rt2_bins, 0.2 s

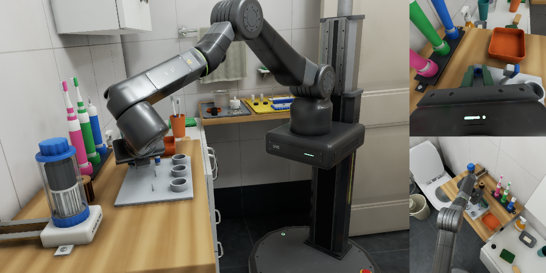R 701 -143 25, -28 -77 -58, -94 35 0, 20. Camera 1050 515 313, -64 -70 -32, -72 69 -7

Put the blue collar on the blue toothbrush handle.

0 128 127 134 128 128 129 255
